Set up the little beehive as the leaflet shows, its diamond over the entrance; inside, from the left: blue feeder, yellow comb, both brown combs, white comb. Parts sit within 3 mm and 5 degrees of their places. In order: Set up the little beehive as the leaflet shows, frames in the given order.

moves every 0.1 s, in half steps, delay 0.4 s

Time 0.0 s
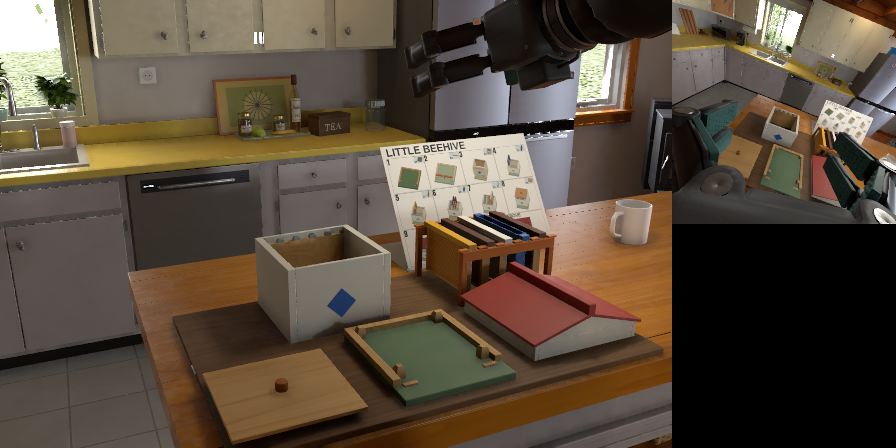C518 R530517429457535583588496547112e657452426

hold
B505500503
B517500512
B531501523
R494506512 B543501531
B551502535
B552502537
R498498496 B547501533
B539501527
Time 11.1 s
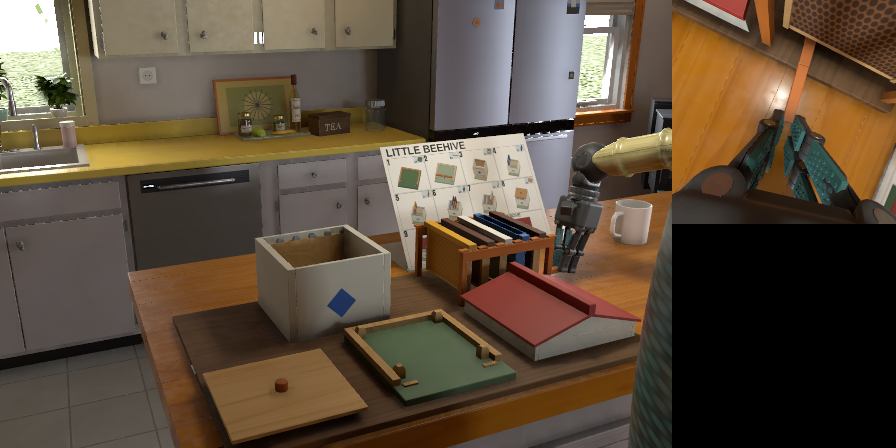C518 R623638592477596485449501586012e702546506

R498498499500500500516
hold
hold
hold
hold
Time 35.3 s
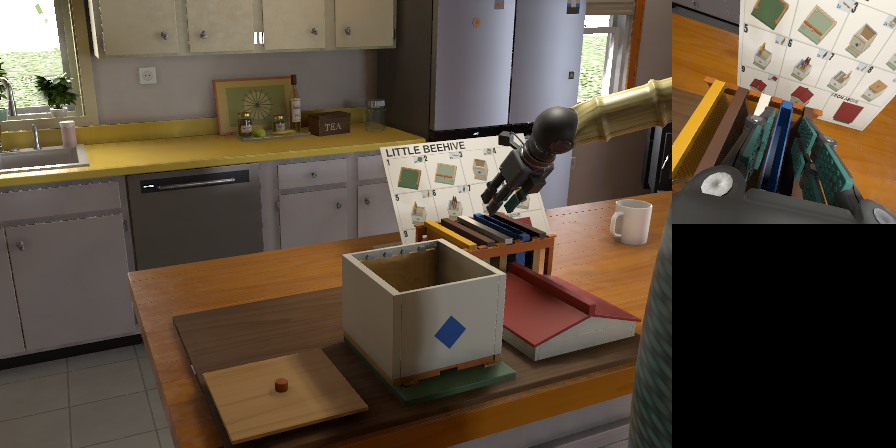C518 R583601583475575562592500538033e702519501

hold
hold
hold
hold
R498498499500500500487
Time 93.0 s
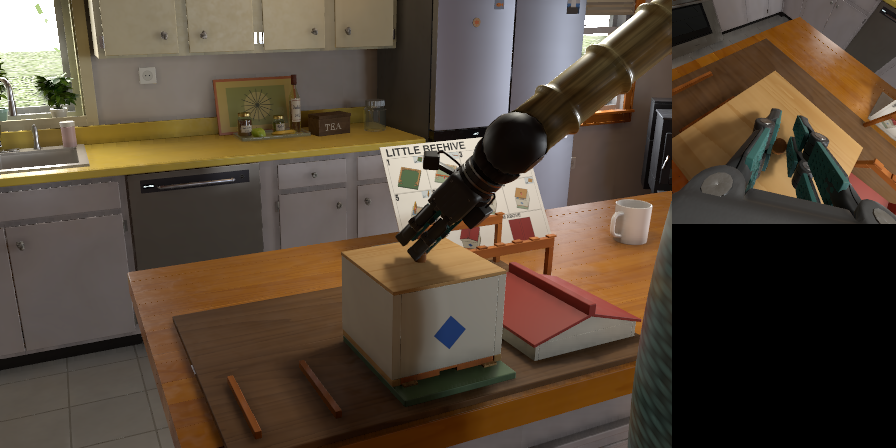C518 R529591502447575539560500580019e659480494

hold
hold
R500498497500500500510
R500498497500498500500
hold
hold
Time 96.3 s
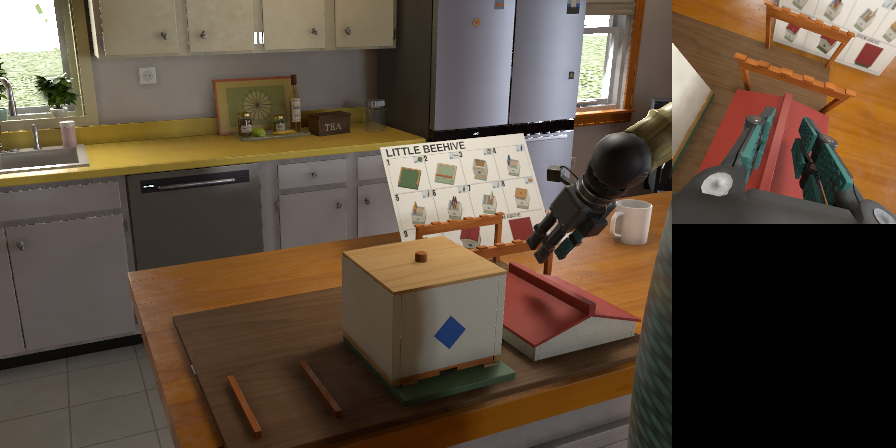C518 R593605530477580556592500538034e707493486

R498548499502500501500
R497552500
R499542502
R500534497
R500526497
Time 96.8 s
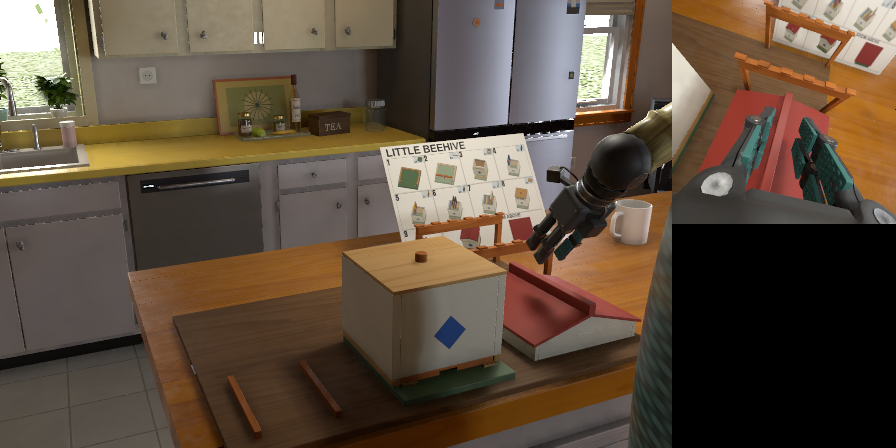C518 R593606530477580556592500538034e706494487

R498516499
hold
hold
hold
hold
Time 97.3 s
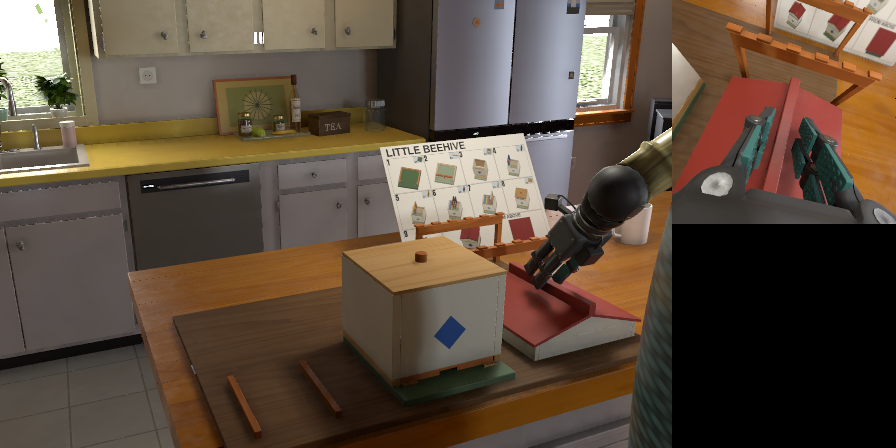C518 R593618530477579556593500538034e704502493

hold
R500500500500500500474
hold
hold
hold
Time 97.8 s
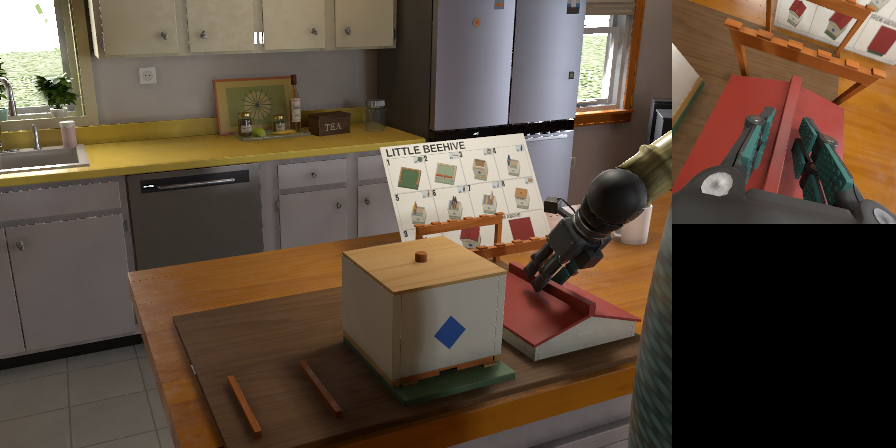C518 R592618530477579556592500538034e704502493

R498494499
R498472499
R498444499
R500414497
R500394497
R497386498
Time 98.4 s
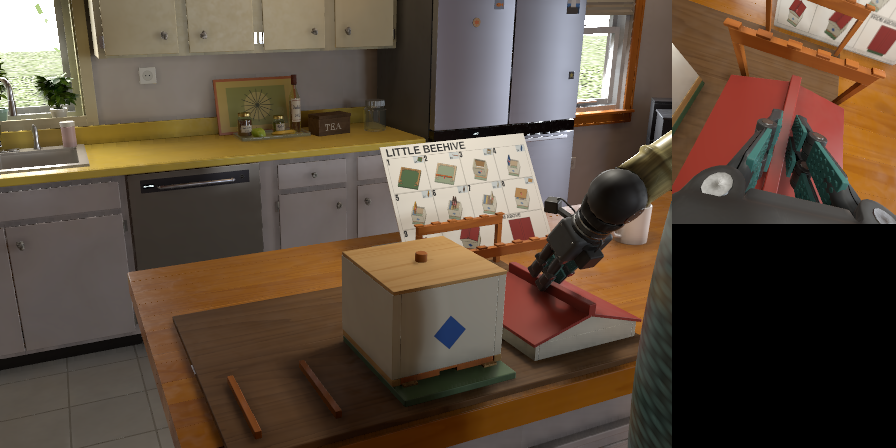C518 R593618530477579556592500538015e704501492

R495390496
R486400495
R477408491
R466420485
R454430481
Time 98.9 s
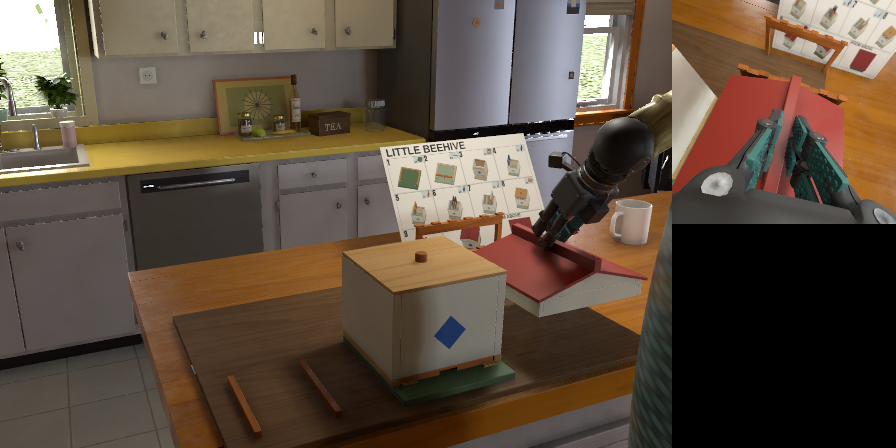C518 R592593530476579556592500538015e710485479

R443440476
R432452471
R421464465
R411474462
R405482458
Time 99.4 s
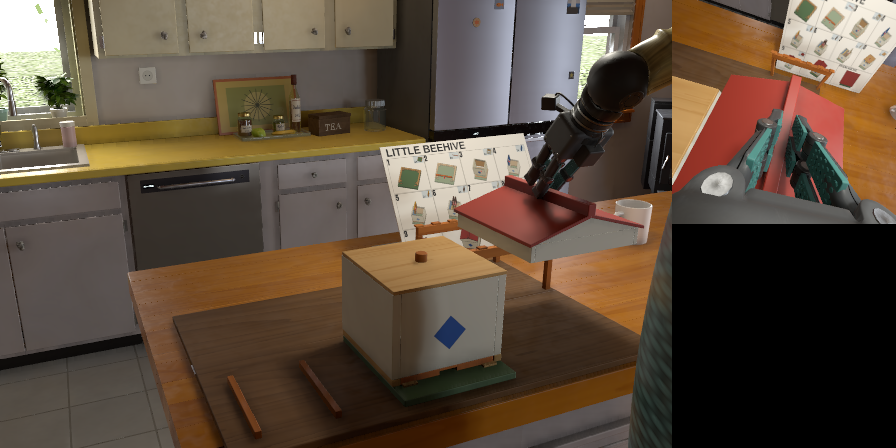C518 R584571526477579556593500538015e703472472

R401488455500498500500
R401488455
R401488455
R401490455
R406498459
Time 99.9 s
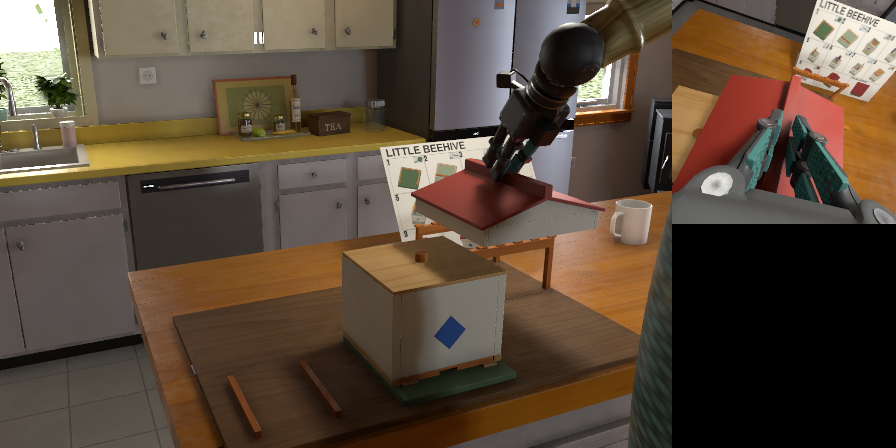C518 R560563517477579556593500538015e677461473

R429516468
R455536480
R480540490
R497532498
R501516498
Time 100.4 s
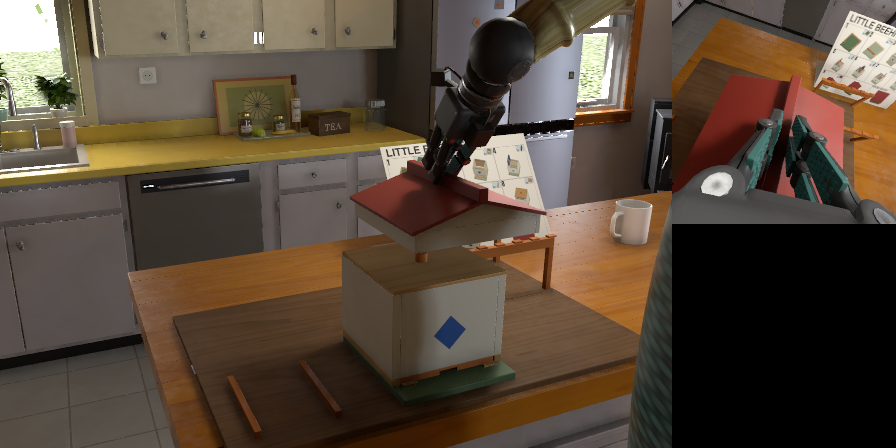C518 R534562505477579556592500538015e650456473

hold
hold
R501498498
hold
hold
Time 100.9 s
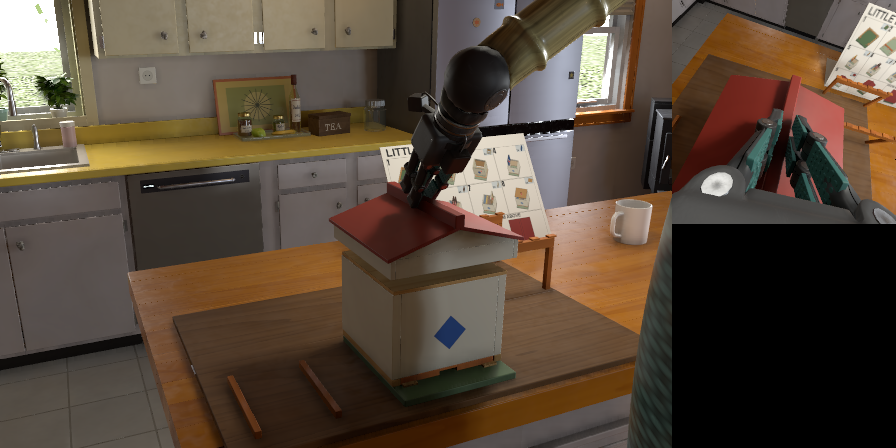C518 R530570504476579556592500539015e644458475

hold
R501516498
R501532498500498500500
R500534500
R500528500
R500524497
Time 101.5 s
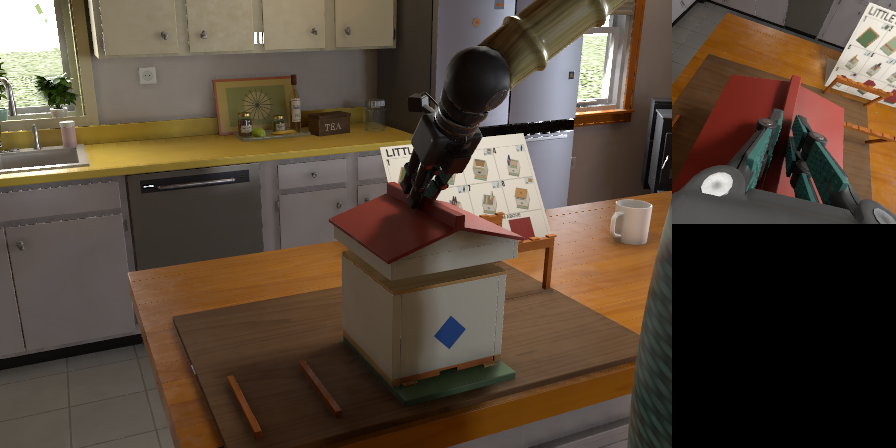C518 R530571504476579556592500539015e643458476

R501520496
R500512497
hold
hold
R500500500500500500510
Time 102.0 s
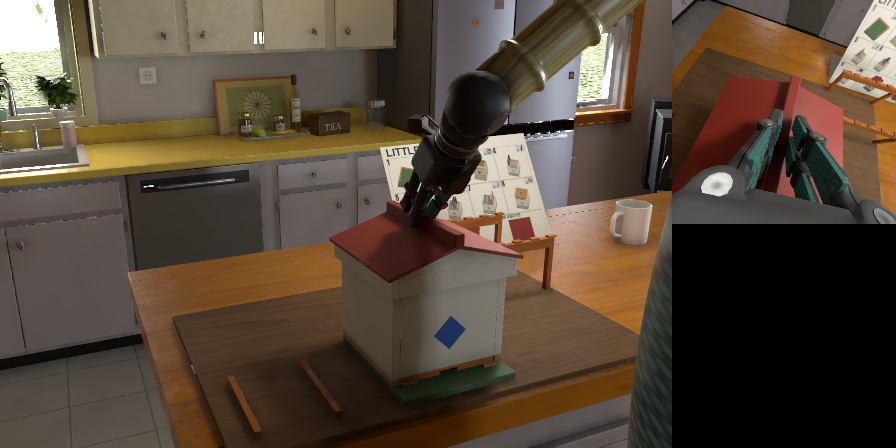C518 R530579504476579556592500539015e641461478

R500498500
hold
hold
hold
hold
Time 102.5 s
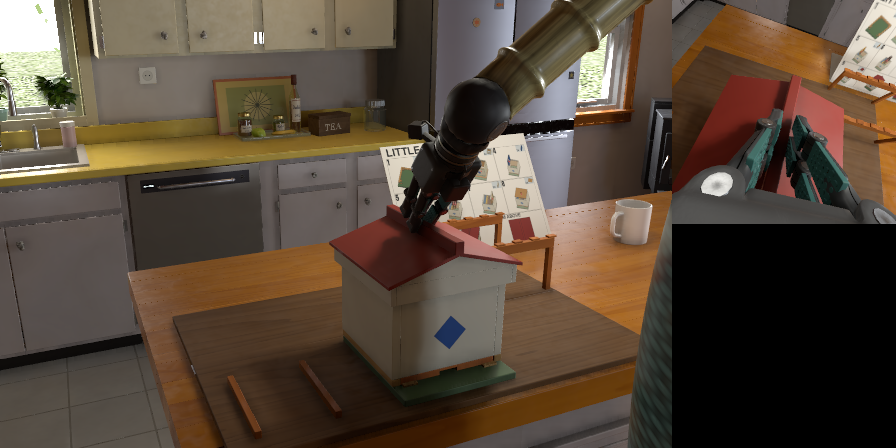C518 R530580503476579557592500539022e639462479

hold
R500478497500500500540
R501456496500500500540
R505442486500500500540
R510436475500500500521
R518438459
R524444443
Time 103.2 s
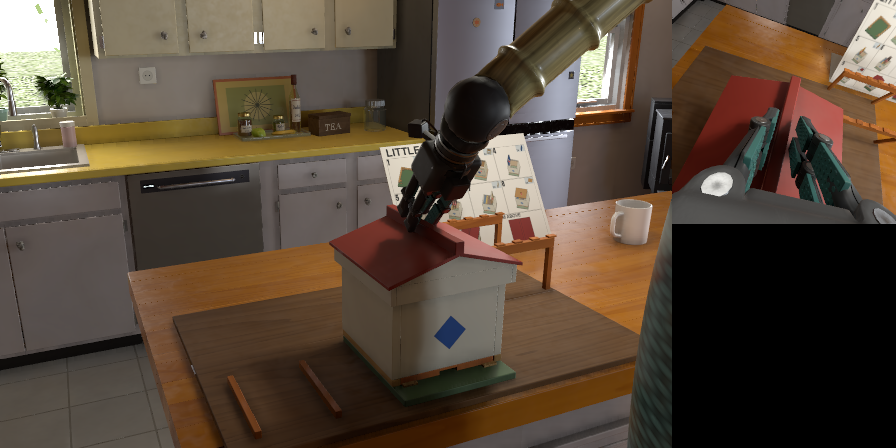C518 R530577503476579556592500539038e642460477

R526450437
R523458445
R517470460
R510484475
R503492490
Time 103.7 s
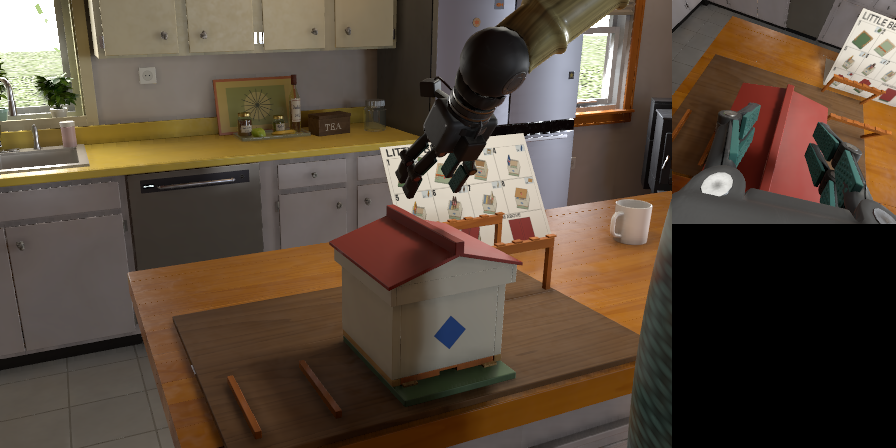C518 R534561493475579557592500539070e652451467

hold
hold
hold
hold
hold
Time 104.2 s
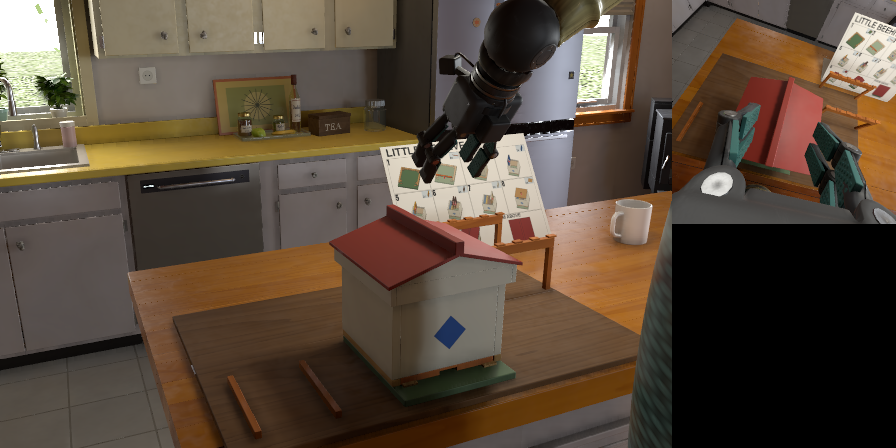C518 R538555485476579556592500539070e655449463

hold
hold
hold
hold
hold
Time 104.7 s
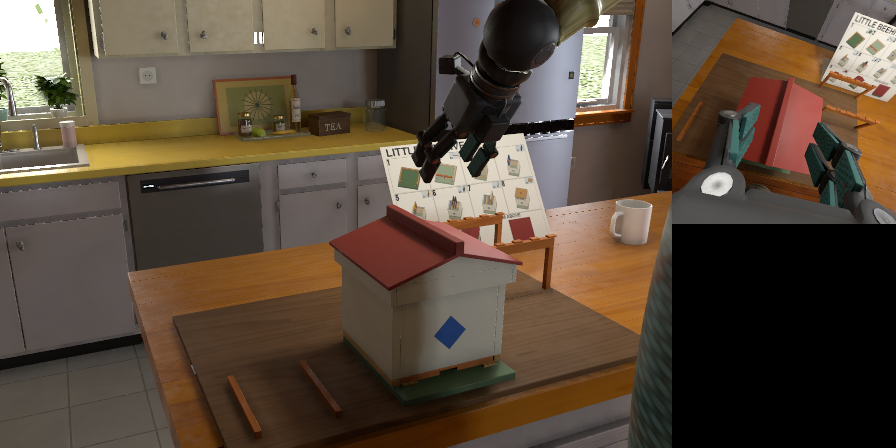C518 R538555485476579556592500539070e655449463

hold
hold
hold
hold
hold
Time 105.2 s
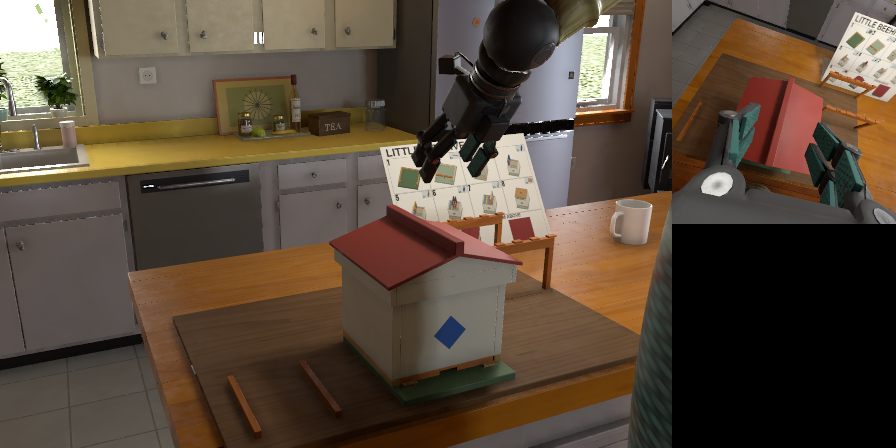C518 R538555485476579556592500539070e655449463

done
